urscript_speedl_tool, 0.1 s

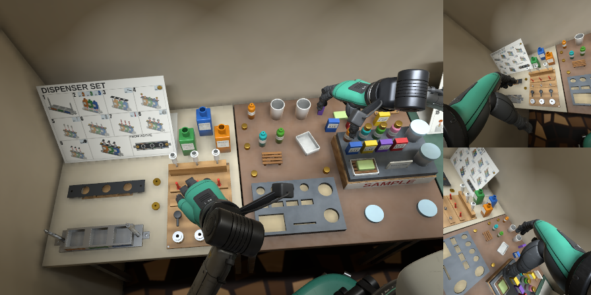R 243 668 458, 0 100 0, -53 0 85, 91, tips 15 -7 124, 24 97 126, 6 101 125, -10 40 66, -21 39 60. L -53 630 216, -1 100 0, 54 0 -84, 96, tips 15 12 123, 21 -106 124, 4 -106 125, -13 -107 122, -28 -104 102. Base. Camera 1056, -5 87 50, 100 6 0

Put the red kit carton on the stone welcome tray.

speedl(in_tool([-0.121, 0.037, 0.089, 0.00, 0.00, 0.21]), a=5) # right
rq_move(67) # right
set_thumb([0.000, 0.061, -0.002]) # right
set_index([-0.001, -0.032, 0.007]) # right
set_middle([0.000, -0.044, 0.000]) # right
set_ring([0.000, 0.000, 0.000]) # right
set_little([0.000, 0.000, 0.000]) # right
speedl(in_tool([0.000, 0.000, 0.000, 0.00, 0.00, 0.00]), a=5) # left
rq_move(0) # left
set_thumb([0.000, 0.000, 0.000]) # left
set_index([0.000, 0.000, 0.000]) # left
set_middle([0.000, 0.000, 0.000]) # left
set_ring([0.000, 0.000, 0.000]) # left
set_little([0.000, 0.000, 0.000]) # left
set_base([0.000, 0.000, 0.00])
